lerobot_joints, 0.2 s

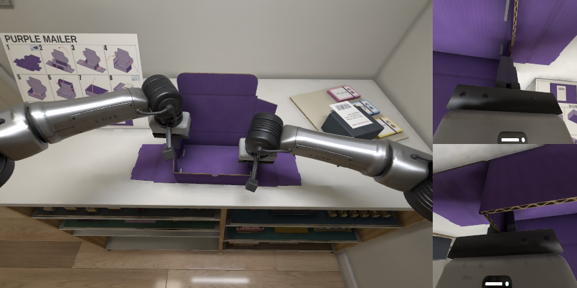R joints 87 30 -94 99 -104 81 -107, 561 -104 23, 21 -1 -98, 4 100 0, 3. L joints 99 28 -103 87 -84 79 -125, 593 122 76, 7 -2 -100, 6 100 -2, 0. Torso joints 361. Base. Head 1 52. Camera 236 1 524, 62 1 -79, 2 -100 0
{"right_j1.pos": 87.4, "right_j2.pos": 29.9, "right_j3.pos": -94.1, "right_j4.pos": 98.7, "right_j5.pos": -104.5, "right_j6.pos": 81.2, "right_j7.pos": -107.3, "right_grip.pos": 3, "left_j1.pos": 99.3, "left_j2.pos": 27.9, "left_j3.pos": -102.8, "left_j4.pos": 87.2, "left_j5.pos": -84.0, "left_j6.pos": 79.1, "left_j7.pos": -124.9, "left_grip.pos": 0, "t1.pos": 361.1, "forward.pos": 0.0, "left.pos": 0.0, "turn_left.pos": 0.0, "pan.pos": 0.9, "tilt.pos": 52.1}

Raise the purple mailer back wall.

{"right_j1.pos": 86.7, "right_j2.pos": 29.9, "right_j3.pos": -94.5, "right_j4.pos": 98.8, "right_j5.pos": -105.3, "right_j6.pos": 80.8, "right_j7.pos": -106.6, "right_grip.pos": 0, "left_j1.pos": 98.9, "left_j2.pos": 36.4, "left_j3.pos": -99.7, "left_j4.pos": 91.5, "left_j5.pos": -80.4, "left_j6.pos": 77.8, "left_j7.pos": -129.0, "left_grip.pos": 0, "t1.pos": 360.8, "forward.pos": 0.0, "left.pos": 0.0, "turn_left.pos": 0.0, "pan.pos": 1.0, "tilt.pos": 52.0}
